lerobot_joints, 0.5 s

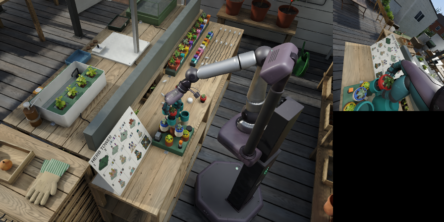R joints 16 10 59 108 19 37 -46, 354 334 340, 0 0 -100, 26 97 0, 40, tips 15 17 124, 24 73 126, 6 72 125, -10 43 56, -22 42 51. Torso joints 703. Base. Camera -344 1018 1461, 48 -44 -75, -65 -76 3
{"j1.pos": 15.6, "j2.pos": 9.7, "j3.pos": 59.3, "j4.pos": 108.1, "j5.pos": 19.0, "j6.pos": 36.8, "j7.pos": -46.2, "grip.pos": 42, "thumb_x.pos": 14.6, "thumb_y.pos": 17.5, "thumb_z.pos": 124.2, "index_x.pos": 23.6, "index_y.pos": 72.7, "index_z.pos": 125.5, "middle_x.pos": 5.9, "middle_y.pos": 72.0, "middle_z.pos": 125.4, "ring_x.pos": -10.5, "ring_y.pos": 42.6, "ring_z.pos": 56.2, "little_x.pos": -22.0, "little_y.pos": 41.6, "little_z.pos": 51.1, "t1.pos": 703.4, "forward.pos": 0.0, "left.pos": 0.0, "turn_left.pos": 0.0}

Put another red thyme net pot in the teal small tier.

{"j1.pos": 11.7, "j2.pos": 15.6, "j3.pos": 56.8, "j4.pos": 110.9, "j5.pos": 14.9, "j6.pos": 30.2, "j7.pos": -45.5, "grip.pos": 26, "thumb_x.pos": 15.1, "thumb_y.pos": 29.8, "thumb_z.pos": 122.2, "index_x.pos": 22.7, "index_y.pos": 66.1, "index_z.pos": 124.4, "middle_x.pos": 5.9, "middle_y.pos": 66.5, "middle_z.pos": 124.2, "ring_x.pos": -10.7, "ring_y.pos": 42.8, "ring_z.pos": 56.0, "little_x.pos": -21.5, "little_y.pos": 41.7, "little_z.pos": 51.0, "t1.pos": 703.5, "forward.pos": 0.0, "left.pos": -0.1, "turn_left.pos": 0.0}
